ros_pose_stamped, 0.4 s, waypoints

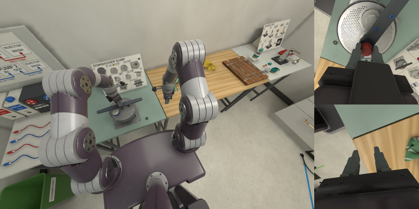R 384 -243 1020, -1 0 -100, 98 -17 -1, 37. L 469 94 1042, 1 0 -100, 92 38 0, 29. Base. Camera 5 -25 1691, 47 -18 -86, -36 -93 0
right_pose: {position: {x: 0.3835, y: -0.2426, z: 1.0200}, orientation: {x: -0.766, y: -0.643, z: 0.002, w: 0.004}}
right_gripper: {position: 0.0374}
left_pose: {position: {x: 0.4688, y: 0.0939, z: 1.0419}, orientation: {x: 0.555, y: 0.832, z: 0.001, w: 0.003}}
left_gripper: {position: 0.0292}
base: {forward: 0.0000, left: 0.0000, turn_left: 0.000}

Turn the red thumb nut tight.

right_pose: {position: {x: 0.3835, y: -0.2423, z: 1.0201}, orientation: {x: -0.766, y: -0.643, z: 0.002, w: 0.003}}
left_pose: {position: {x: 0.4705, y: 0.0943, z: 1.0420}, orientation: {x: 0.861, y: 0.508, z: 0.001, w: 0.002}}
left_gripper: {position: 0.0000}
base: {forward: -0.0001, left: 0.0000, turn_left: 0.000}
